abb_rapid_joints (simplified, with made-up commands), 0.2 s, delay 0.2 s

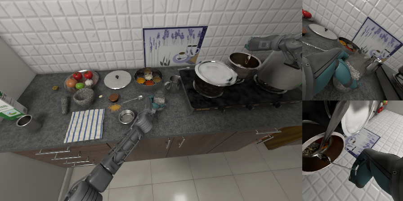R joints 80 68 -60 45 -74 41 45, 677 -767 330, 74 -64 -22, 55 76 -36, 0, tips 18 39 106, 19 52 107, 7 46 63, -10 43 55. L joints 44 -4 -61 60 -10 -24 124, 651 -224 60, 25 -89 -38, -96 -27 0, 65, tips 16 -7 125, 20 -87 127, 4 -87 125, -13 -88 122. Torso joints 410. Base. Camera 231 -24 657, 58 -19 -79, -32 -95 0
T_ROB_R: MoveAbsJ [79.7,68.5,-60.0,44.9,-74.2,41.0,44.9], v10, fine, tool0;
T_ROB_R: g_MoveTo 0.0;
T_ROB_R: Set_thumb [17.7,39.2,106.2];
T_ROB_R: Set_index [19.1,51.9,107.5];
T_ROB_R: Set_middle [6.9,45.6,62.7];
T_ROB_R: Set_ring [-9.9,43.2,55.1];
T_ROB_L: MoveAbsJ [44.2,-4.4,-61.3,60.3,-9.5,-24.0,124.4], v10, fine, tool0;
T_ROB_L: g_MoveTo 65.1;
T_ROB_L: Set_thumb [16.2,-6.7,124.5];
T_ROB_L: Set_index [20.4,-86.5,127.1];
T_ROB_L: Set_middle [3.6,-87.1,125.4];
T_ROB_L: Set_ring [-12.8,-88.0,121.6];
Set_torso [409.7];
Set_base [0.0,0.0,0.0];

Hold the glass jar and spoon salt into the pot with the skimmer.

T_ROB_R: MoveAbsJ [81.5,68.0,-60.4,44.8,-75.9,42.0,46.2], v80, fine, tool0;
T_ROB_R: Set_thumb [19.5,48.1,101.5];
T_ROB_R: Set_index [20.8,43.0,101.6];
T_ROB_R: Set_middle [6.9,45.6,62.8];
T_ROB_R: Set_ring [-10.7,42.9,55.2];
T_ROB_L: MoveAbsJ [44.3,-4.4,-61.3,60.2,-9.3,-23.9,124.4], v10, fine, tool0;
T_ROB_L: g_MoveTo 50.2;
T_ROB_L: Set_thumb [16.7,-27.7,122.6];
T_ROB_L: Set_index [20.3,-79.5,127.1];
T_ROB_L: Set_middle [4.1,-77.1,124.3];
T_ROB_L: Set_ring [-12.7,-84.6,121.6];
Set_base [0.0,-0.1,0.0];
